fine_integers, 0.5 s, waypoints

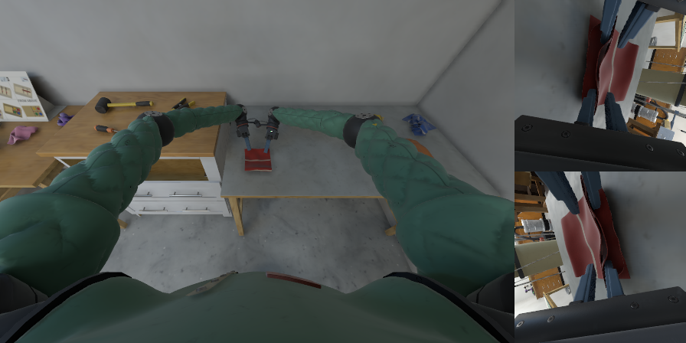R 827 -49 832, -71 26 -66, 68 0 -73, 16. L 839 46 840, -71 -26 -66, -68 0 73, 16. Base. Head 0 53. Camera 144 0 1552, 60 0 -80, 0 -100 0
82735,-4920,83182,-17514,-15565,5018,1577,83854,4646,84048,17482,-15559,-4999,1640,0,0,0,1,9192

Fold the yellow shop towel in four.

86253,-5305,83781,-17501,-15542,5008,1577,86495,4638,84868,17503,-15560,-5032,1639,-4,2,3,-13,9187
